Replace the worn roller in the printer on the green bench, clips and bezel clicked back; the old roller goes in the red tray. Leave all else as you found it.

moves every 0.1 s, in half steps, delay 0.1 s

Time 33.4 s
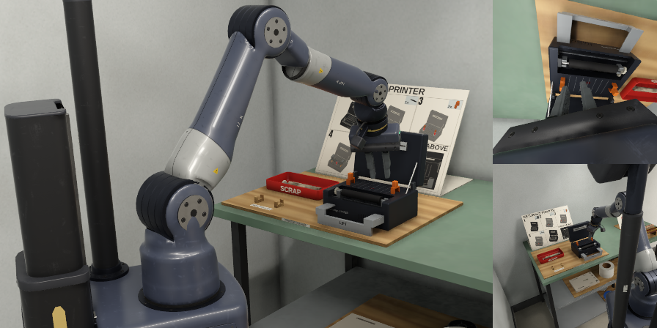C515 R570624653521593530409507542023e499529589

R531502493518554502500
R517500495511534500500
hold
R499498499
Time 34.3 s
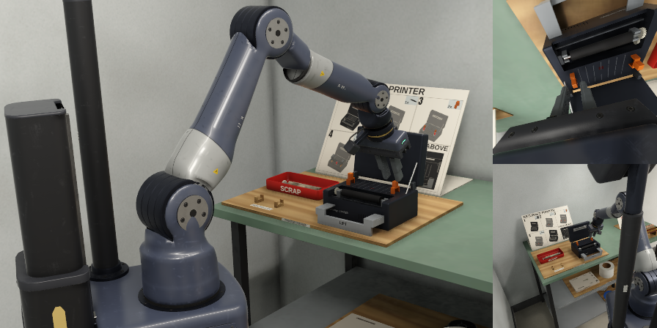C515 R576626653529590531427500568023e500531590

R507518505
R503510503
R500502500
hold
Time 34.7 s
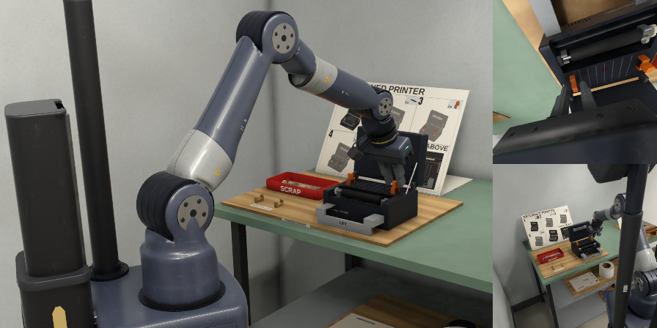C515 R577629654529590531427500568023e502532591

R499498499500500500477
hold
hold
hold
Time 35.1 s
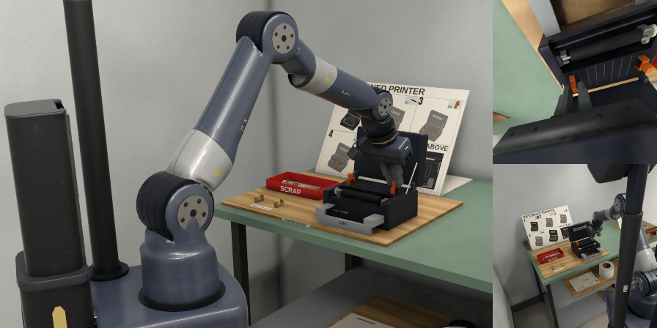C515 R577629654529591531427500568010e502532591

hold
hold
R495488491
R487480482
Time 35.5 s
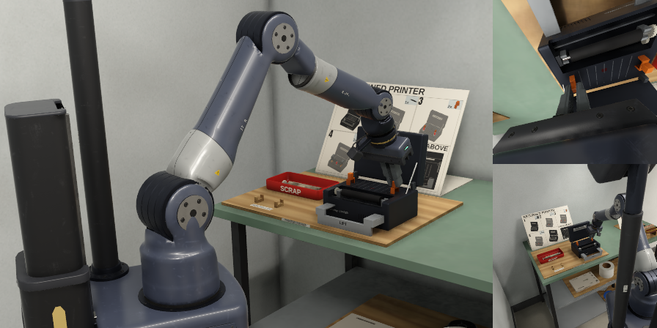C515 R577628654529591531427500568009e501532591

R472484466
R461496455
R469508463
R481514479
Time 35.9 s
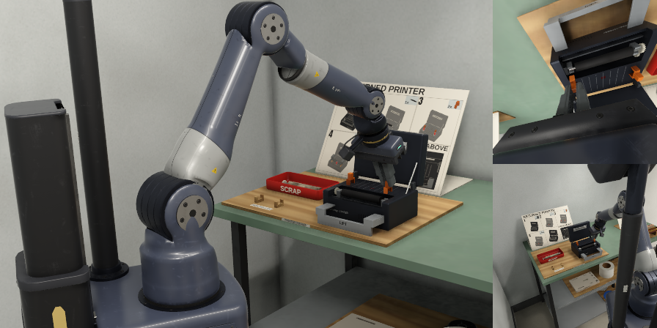C515 R571627646529590531427500568009e496527586

R493512493
hold
hold
hold
R499500499
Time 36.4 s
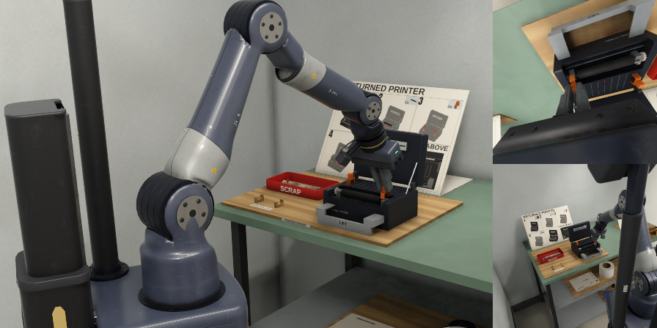C515 R570629645529590531427500568009e497527586

R500504500501500499500
R500510500
R499516499
R499518499
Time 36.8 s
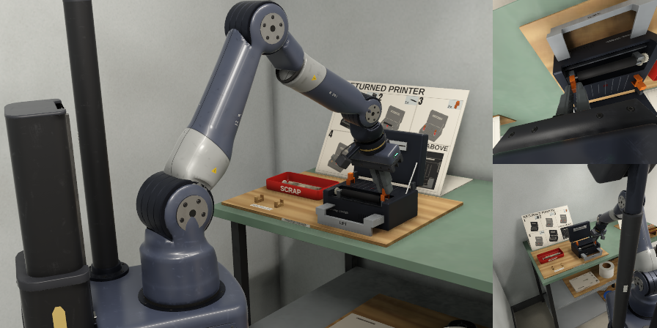C515 R570631646529590531427500568009e497527587

R500522500
R500522500
R500528500
R500530500
